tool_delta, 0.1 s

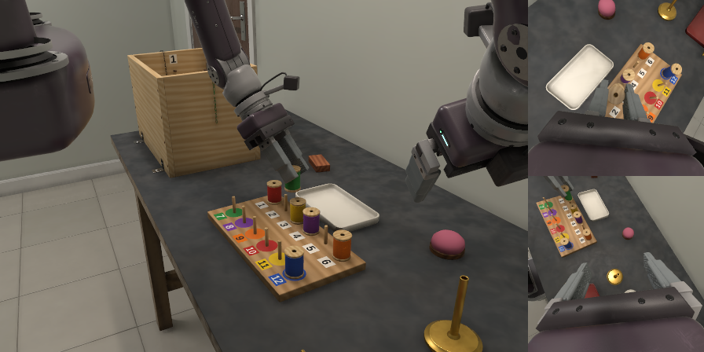R 204 197 430, 11 73 67, 96 -24 11, 94. L 45 329 744, 51 78 -35, -57 0 -82, 29. Camera 441, -1 41 91, 100 3 0

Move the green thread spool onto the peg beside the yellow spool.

R500500500500500500500 L484491495500500500472
